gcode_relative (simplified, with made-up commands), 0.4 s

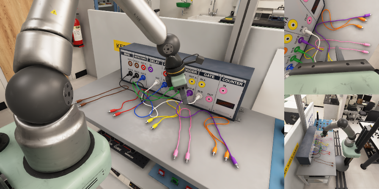R 475 -144 938, 20 -31 -93, -85 -52 0, 24. Base. Camera -78 -336 1306, 69 50 -53, 59 -81 1

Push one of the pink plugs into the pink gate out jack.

G91 G1 X-56.1 Y-19.6 Z-0.9 A0.2 B-0.1 C-38.2 S24.4
